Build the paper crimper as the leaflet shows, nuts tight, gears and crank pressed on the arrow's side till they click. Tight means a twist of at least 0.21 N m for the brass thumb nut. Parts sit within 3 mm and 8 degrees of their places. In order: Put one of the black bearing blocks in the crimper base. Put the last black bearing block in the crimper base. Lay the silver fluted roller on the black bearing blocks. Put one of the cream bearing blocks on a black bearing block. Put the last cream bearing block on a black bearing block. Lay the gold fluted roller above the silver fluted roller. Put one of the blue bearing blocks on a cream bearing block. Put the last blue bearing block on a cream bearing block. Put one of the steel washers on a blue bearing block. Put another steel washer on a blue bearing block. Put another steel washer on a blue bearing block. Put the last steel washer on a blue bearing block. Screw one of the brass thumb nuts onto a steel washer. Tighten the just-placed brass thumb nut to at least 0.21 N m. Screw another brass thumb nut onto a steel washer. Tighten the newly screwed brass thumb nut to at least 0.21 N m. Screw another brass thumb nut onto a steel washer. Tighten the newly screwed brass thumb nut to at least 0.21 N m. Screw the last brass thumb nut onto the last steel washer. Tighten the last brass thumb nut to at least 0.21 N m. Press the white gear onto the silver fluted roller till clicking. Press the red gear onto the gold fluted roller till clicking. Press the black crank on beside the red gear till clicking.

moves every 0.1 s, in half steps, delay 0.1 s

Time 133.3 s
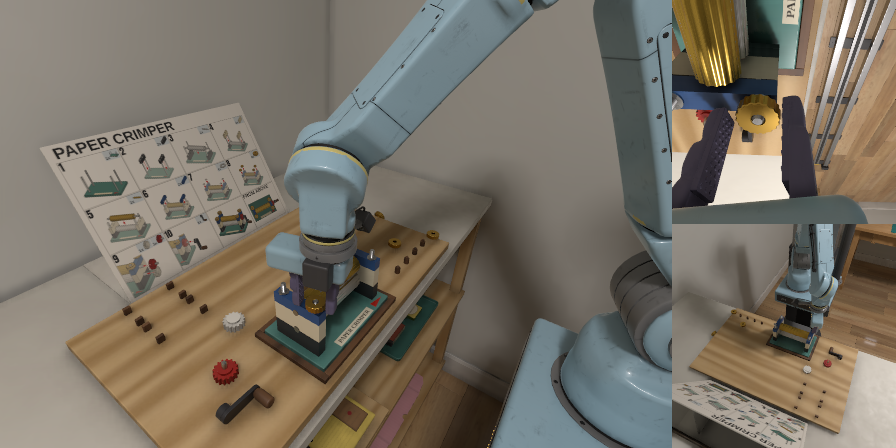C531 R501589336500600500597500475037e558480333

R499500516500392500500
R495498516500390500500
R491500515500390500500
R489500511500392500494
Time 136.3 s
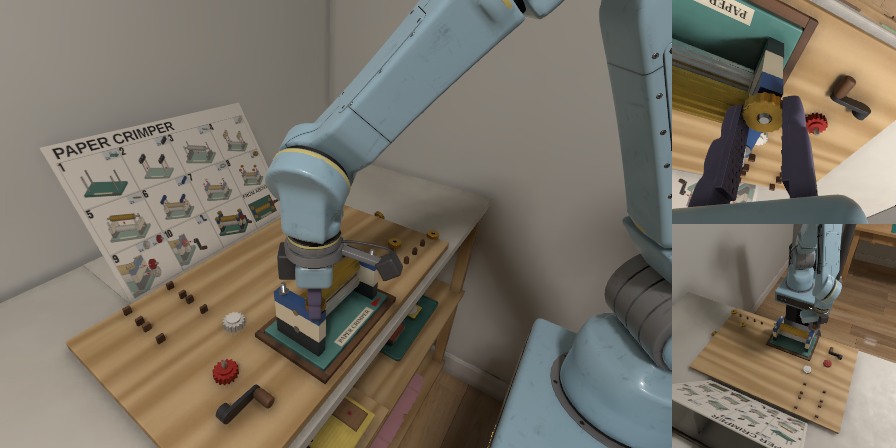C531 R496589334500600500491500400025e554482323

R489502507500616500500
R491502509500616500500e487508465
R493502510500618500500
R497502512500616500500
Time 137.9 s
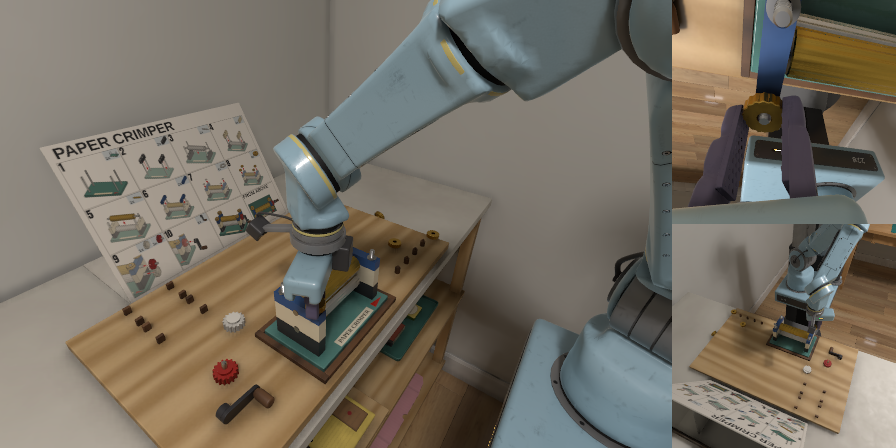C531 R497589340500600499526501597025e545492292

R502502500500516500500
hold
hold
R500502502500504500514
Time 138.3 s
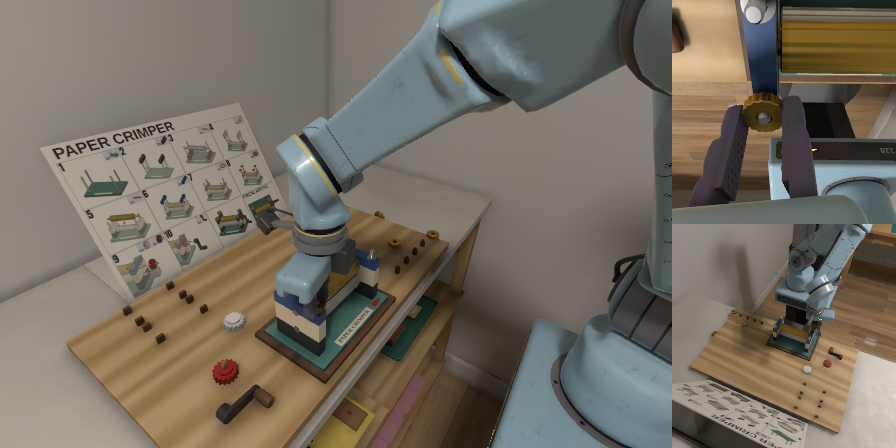C531 R498589340500600500539500592025e544493289

hold
hold
hold
hold
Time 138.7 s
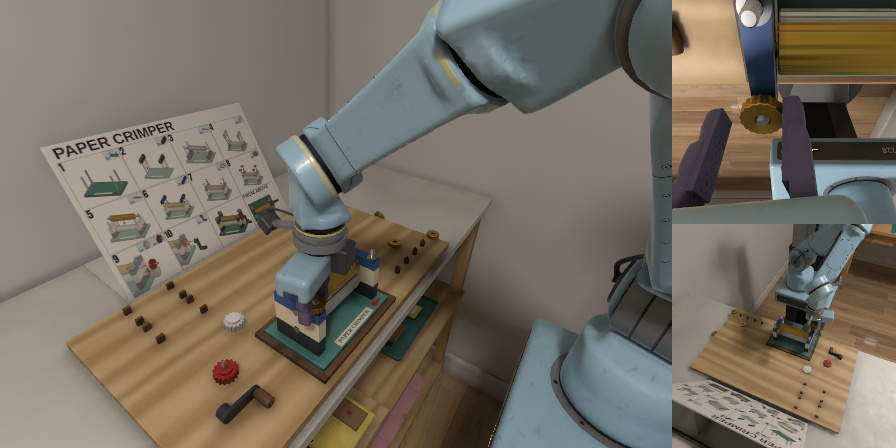C531 R498589340500600500540500591039e544494289

hold
R502484500500498500505
R504468504500488500500
R515454517500458500500
R529450534500426500500
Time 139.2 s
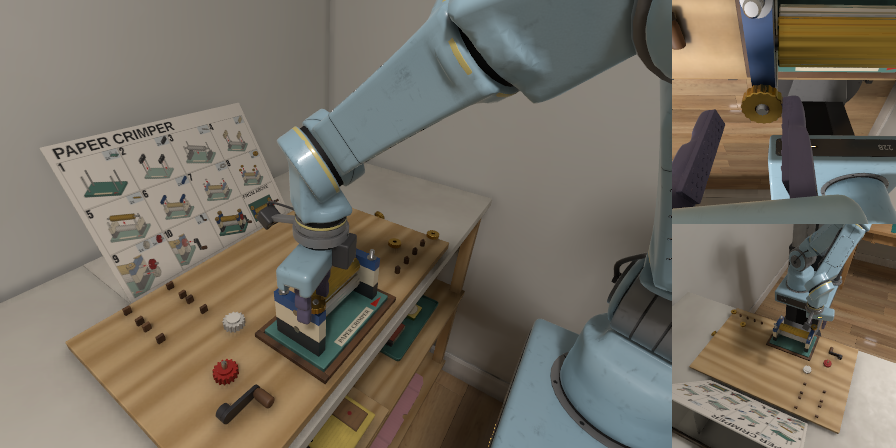C531 R498586340500600500537500593044e546492290

R550466554500408500500
R563488571500402500500
R570508580500406498500
R574516580500410498500
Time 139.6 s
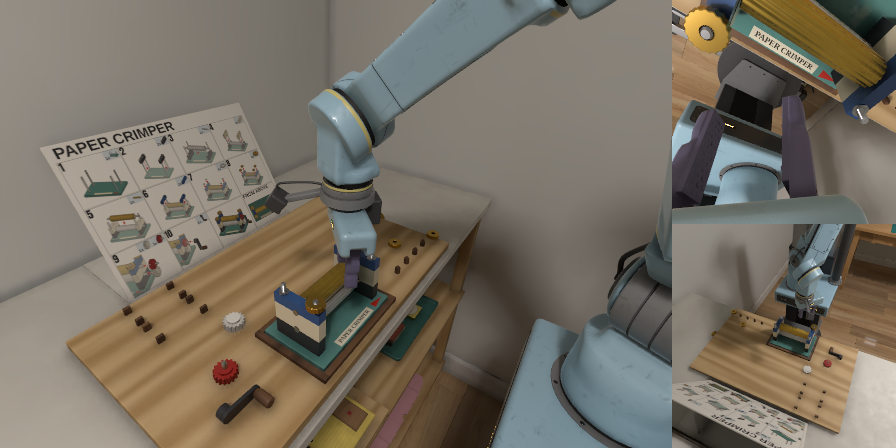C531 R508579351499600500475500597044e557481306

R570518576500416500500
R568516575500418500500
R567516573502422498500
R565516571502424498500
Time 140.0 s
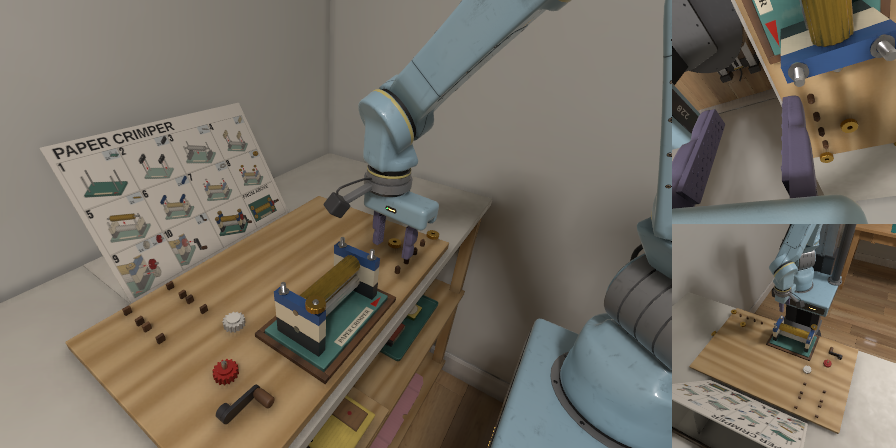C531 R523582368500600500422500562044e563477321

R563516569500426500500
R563516567500426500500
R563516569500426498500
R563516567500426498500
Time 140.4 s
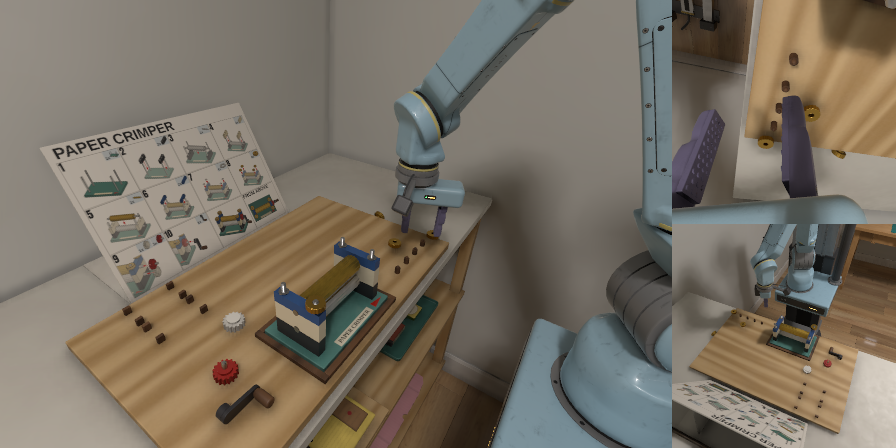C531 R537586383499600500401499511044e567477333

R561516569500426500500
R561518567502424500500
R559522565502422500500
R556530560500420500500
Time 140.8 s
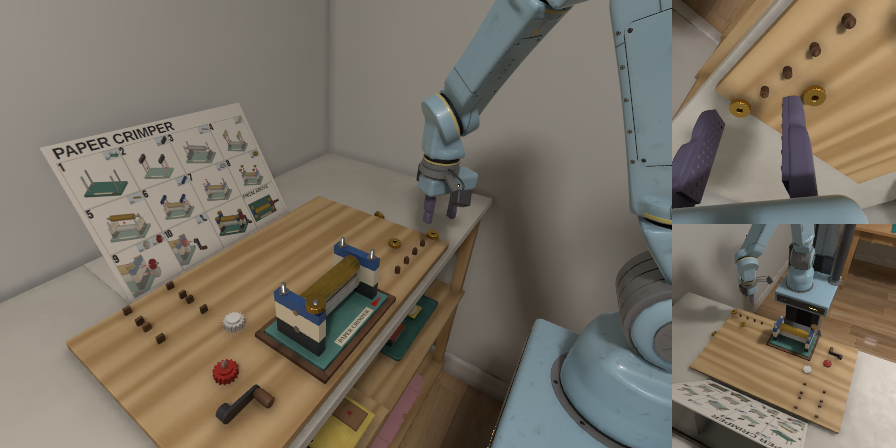C531 R551590397500600500410500456044e570478346

R550544554500416498500
R539556543502418498500
R524556526502432500500
R511544511500454500500
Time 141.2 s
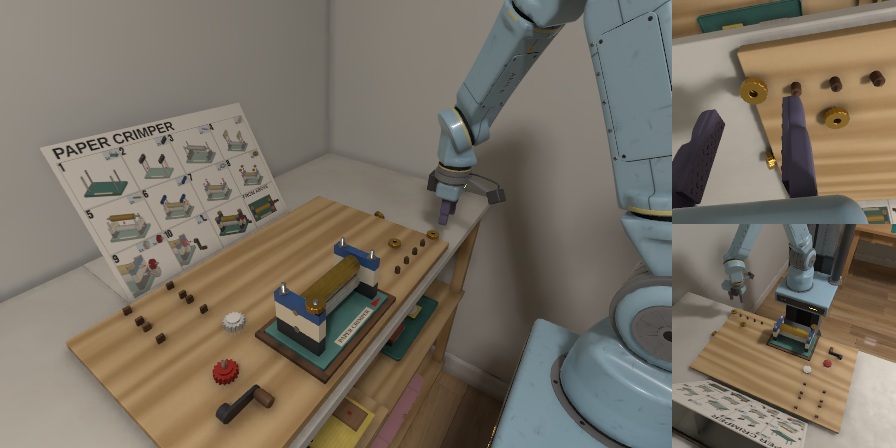C531 R561599409500600500452500412044e572483361

R502524502500476500500
hold
hold
hold
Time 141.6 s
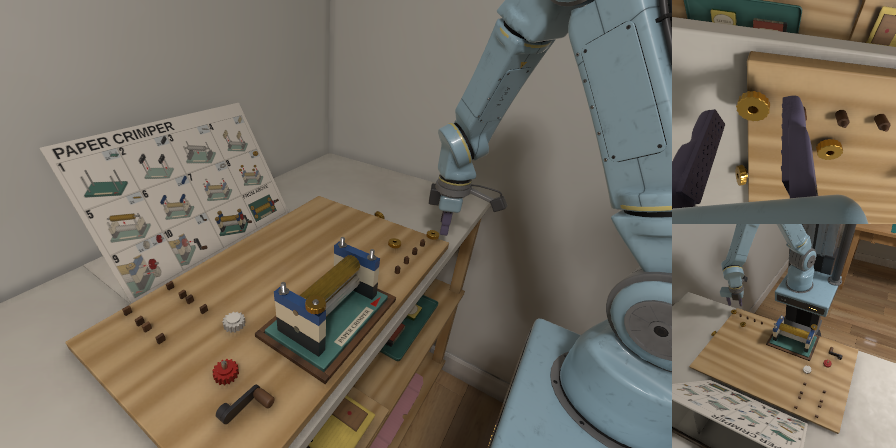C531 R563605410500600500472500404044e573486367

R498502506500482500500
R497506512500462500500
R494512520500446500500e504510522
R492518521500436500500
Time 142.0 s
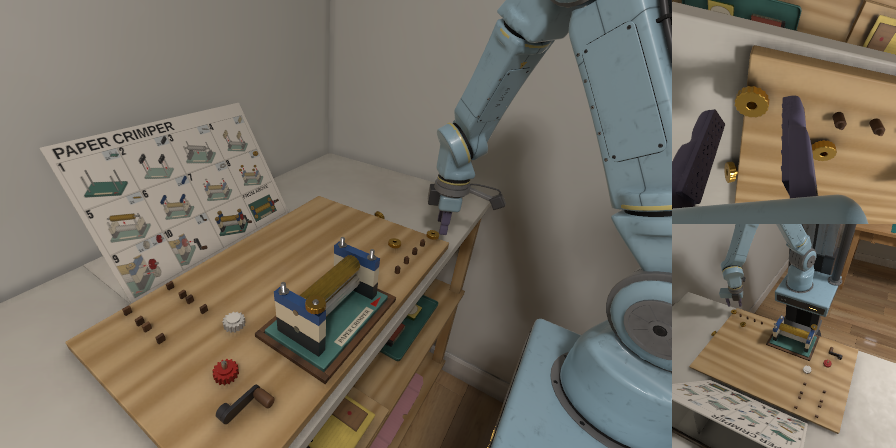C531 R562605412500600500486500401044e574486368

R495526518500448500500
R497532512500470500500
R497528508500486500500
R498520506500496500460
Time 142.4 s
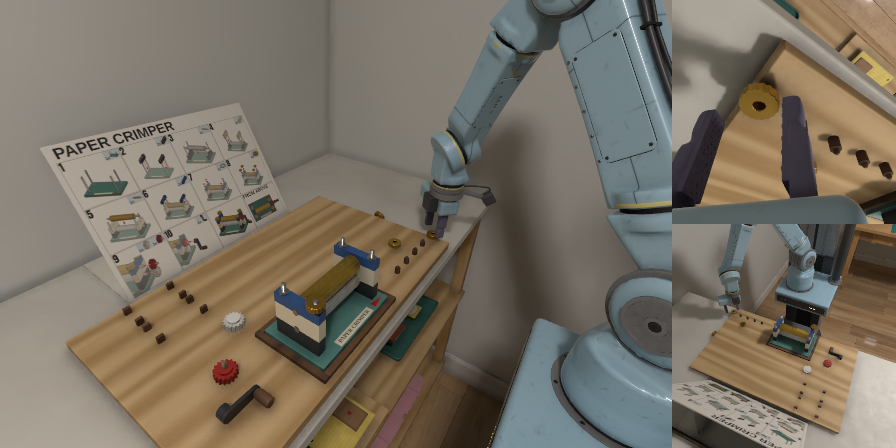C531 R561610415500600500522500402044e574490375

R500508502500500502460
R500502502500500502460
R502500500502500500469
hold
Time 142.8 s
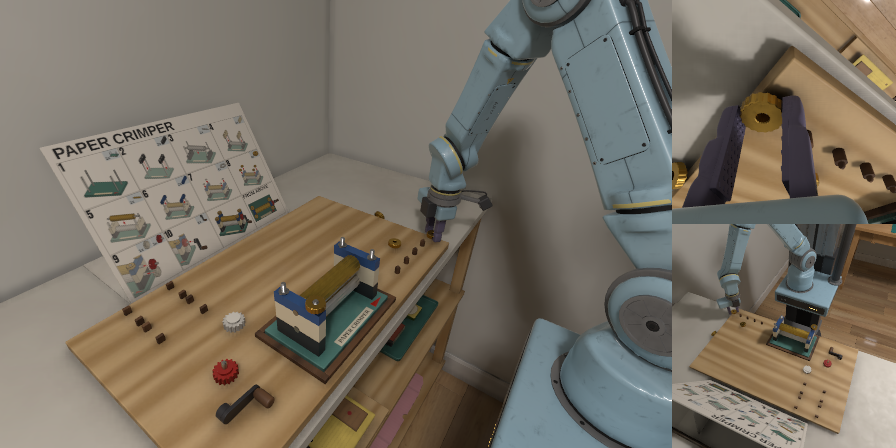C531 R561613416500600500524500403027e574492378

hold
hold
hold
R500478500500494500500
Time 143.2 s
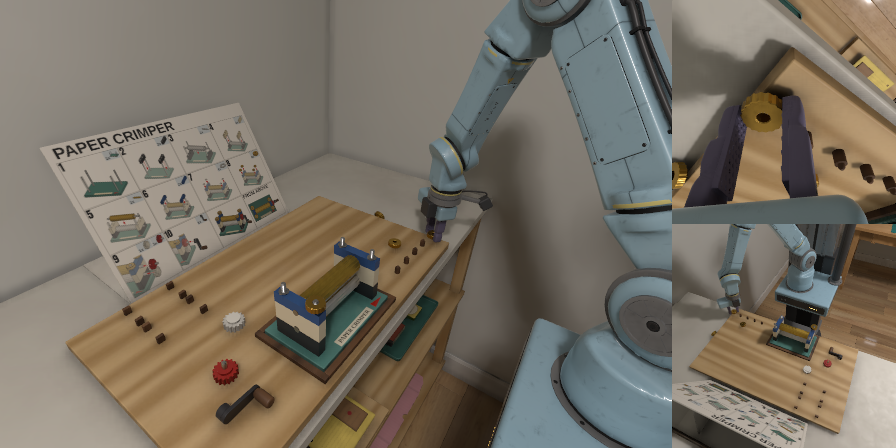C531 R561613416500600501524501403027e574492377

R496456498500482500500
R485436483500452500500
R470432468498424500500
R456438448500412500500
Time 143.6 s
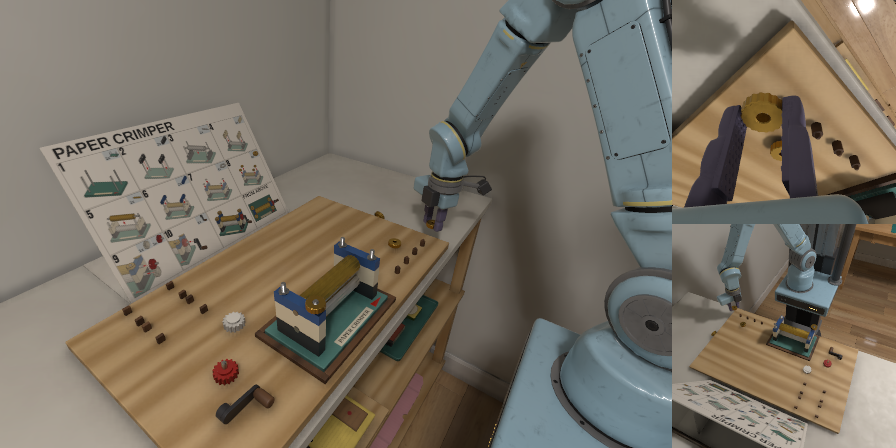C531 R559603414500600501548501412027e577487372

R445450436500410500500
R437460427500410498500
R436464425500414500500
R434466423498414500500
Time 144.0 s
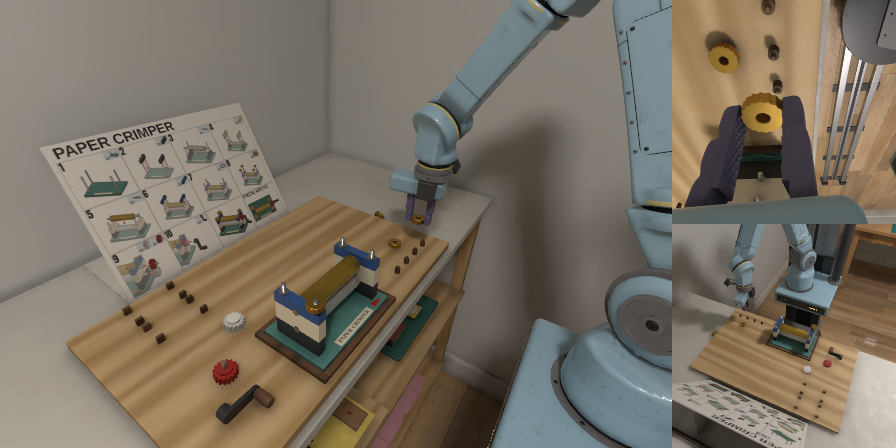C531 R547593400500600501592500461027e581480360

R434468423498414500500
R434468423498414500500
R434468423500414500500
R435472427500416500500e488494473
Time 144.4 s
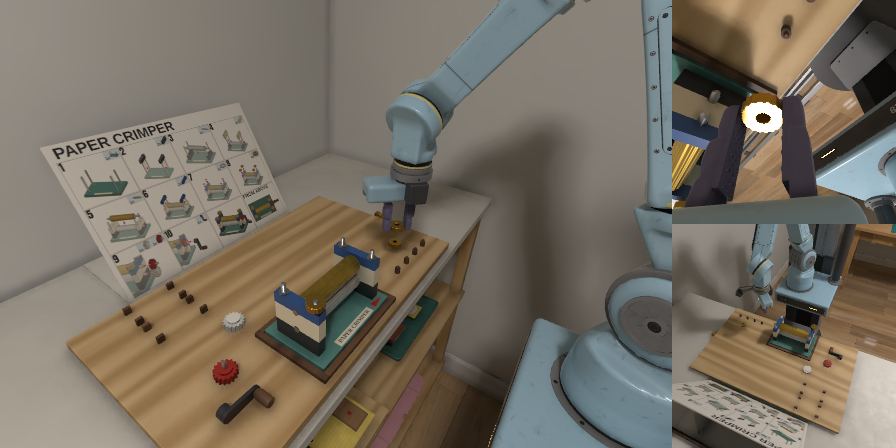C531 R533585383500600501597500525027e581477352

R437476429498416500500
R456492448498436500500
R476504472500460500500
R491508489500482500500
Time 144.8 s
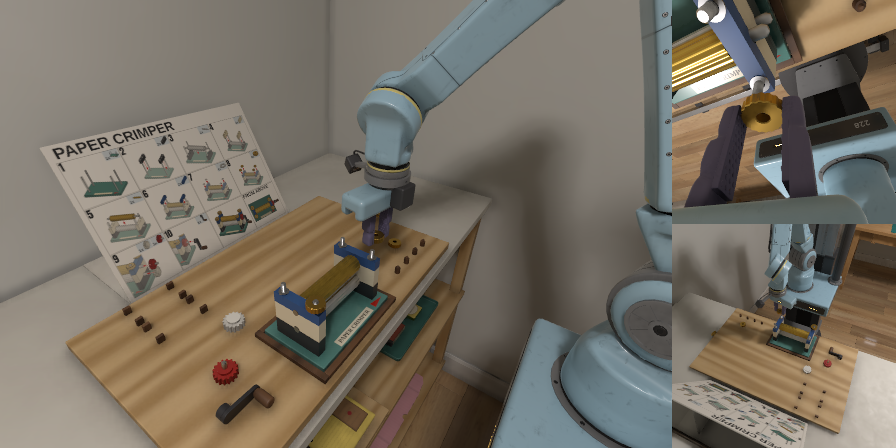C531 R521582370500600501570499571027e578476348

hold
hold
hold
R498508502500500502500
R498516502
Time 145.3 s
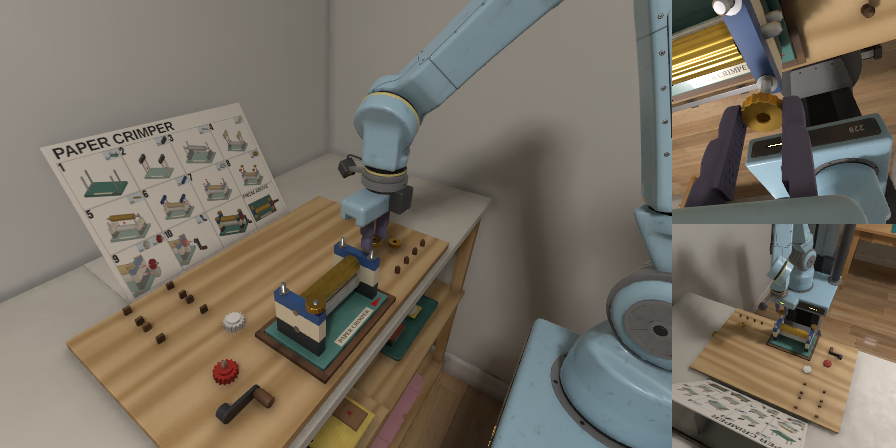C531 R521583370500600501567499575027e577477349

R500518500
R500514500
R500514500
R500514502
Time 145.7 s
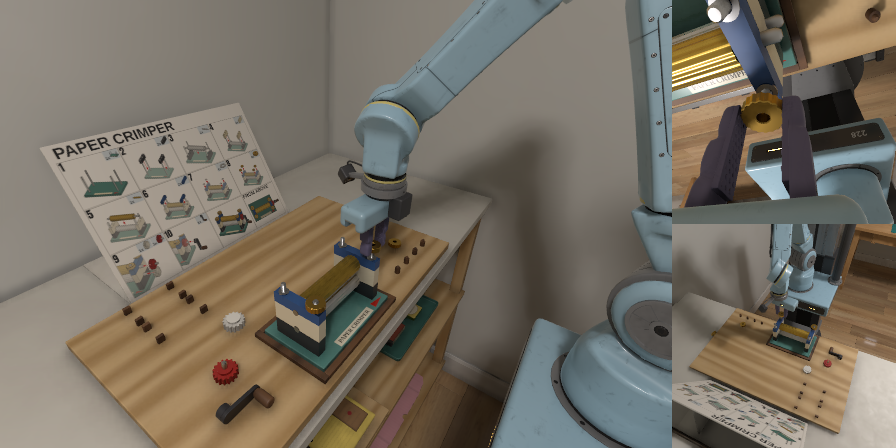C531 R521586370500600501567500575027e576478351

R500508502
hold
hold
R500500500500528500500
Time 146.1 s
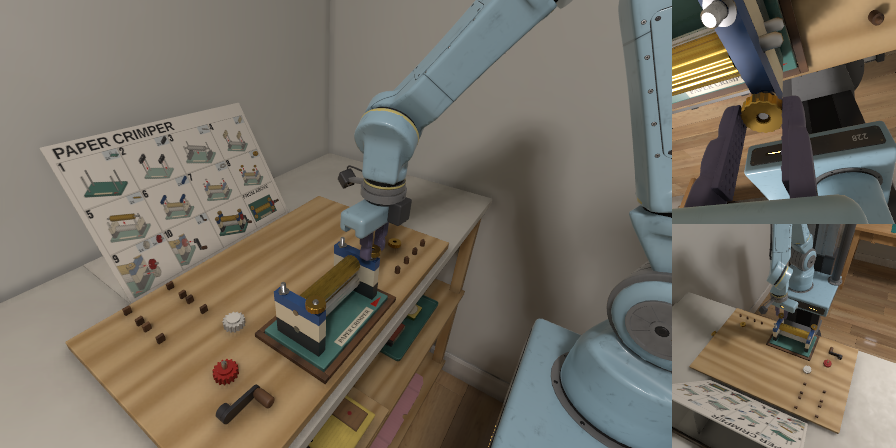C531 R521588369500600501566500575027e575478352

R504500496500558500500
R504500494500584500500
R503500492498600500500
R501500490500606500500
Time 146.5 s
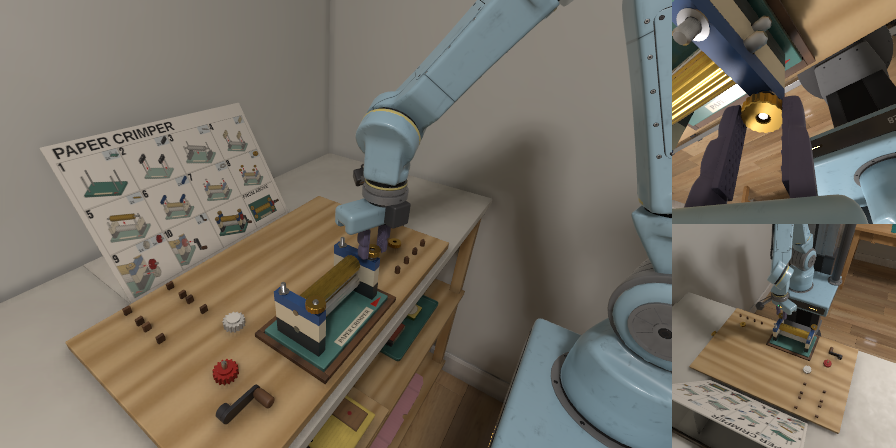C531 R521588368500600500589500545027e574478349

R499500490500608500500
R497500490500610500500
R495500492500612500500
R493500491500608500500
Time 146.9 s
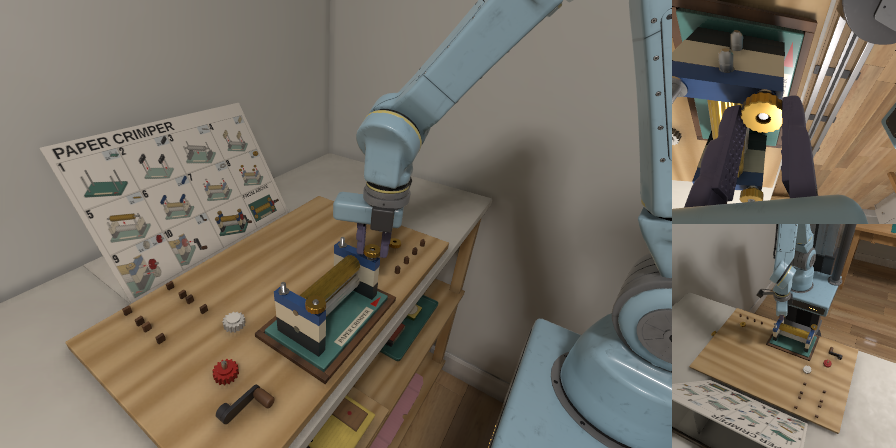C531 R522588366500600500594500467027e572477344

R490500493500608500500
R488500495500608500500
R488500497500610500500
R488500499500610500500
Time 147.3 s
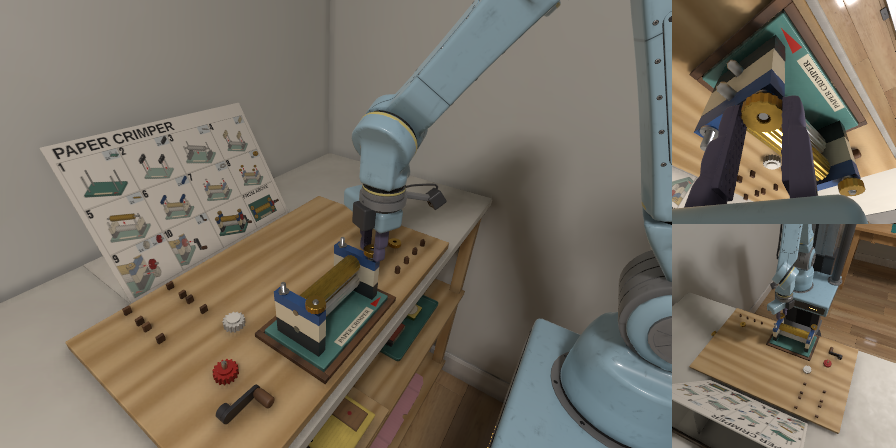C531 R520588364500600500541500409027e570477340

R488500503500612500500
R488500505500612500500
R489500507500614500500
R489500509500614500500
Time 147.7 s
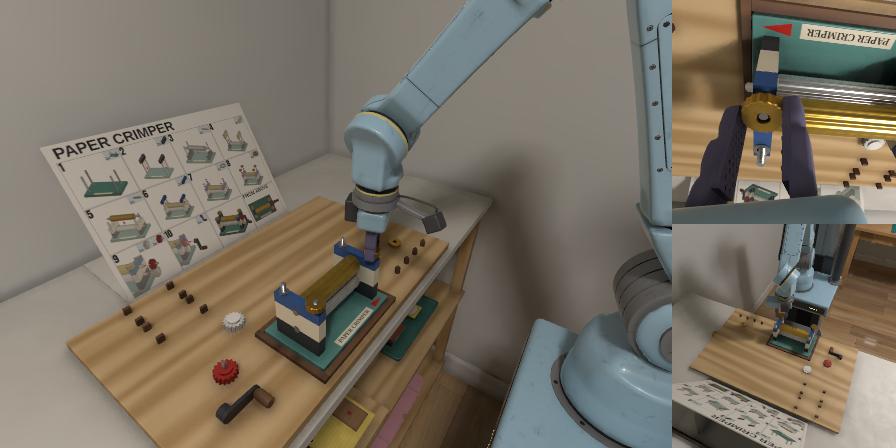C531 R517588364500600500461500408027e566478337

R491500511500614500500
R493500514500618500500
R497500514500620502500e478506478
R499500514500618502500
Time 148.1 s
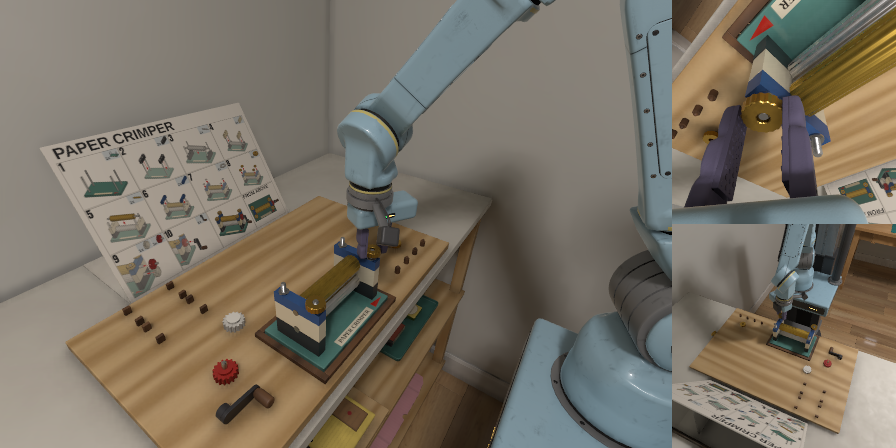C531 R515588366500600500405500470027e562479333

R503500514500620500500
R505500514500620500500
R507500513500620502500
R509500511500618502500
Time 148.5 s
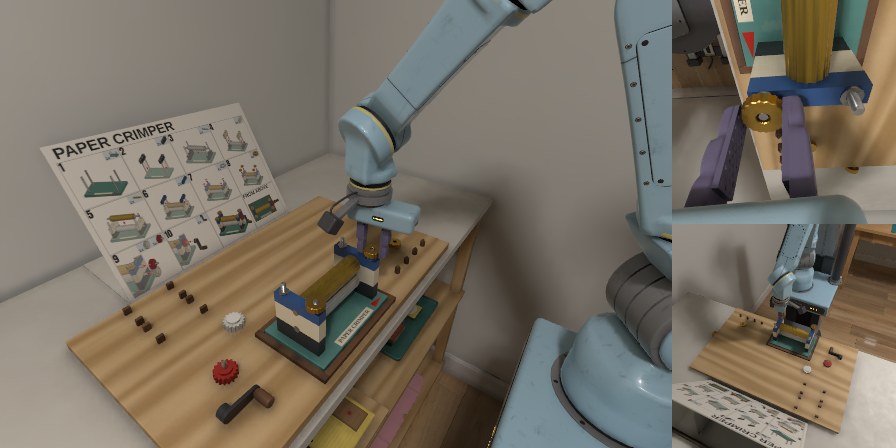C531 R516588369500600500417500556027e558480328

R512500507500618500500
R512500505500618500500
R512500503500618500500
R512500499500618500500
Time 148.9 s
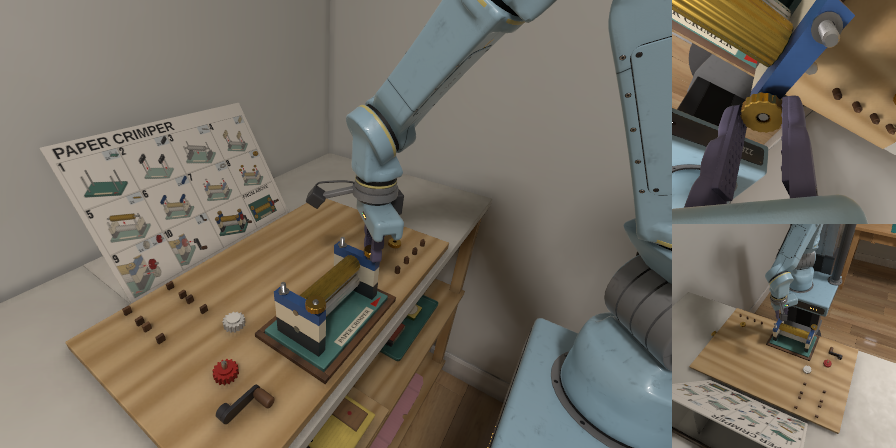C531 R518588370500600500491500600027e554481323

R510500499500600502500
R506500498500578500510
R504500498500546500500
R502502498
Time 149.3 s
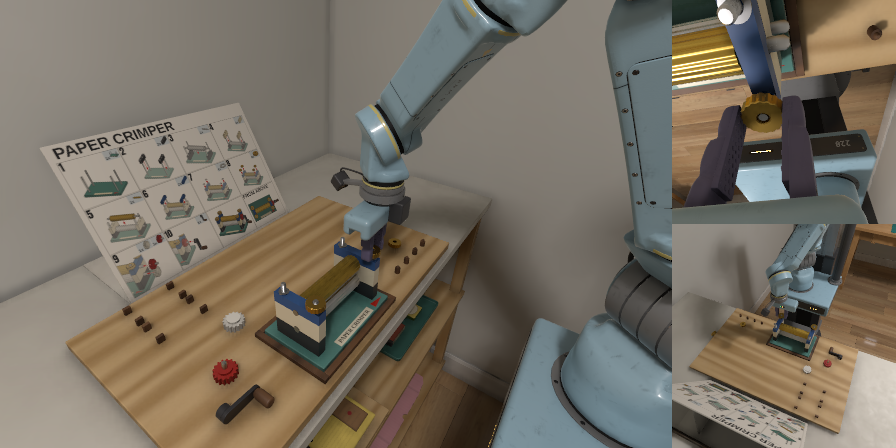C531 R520588370500600500561500579030e550484316

hold
R500502500500498500500
R500500504500478500500
R497500508500450500500
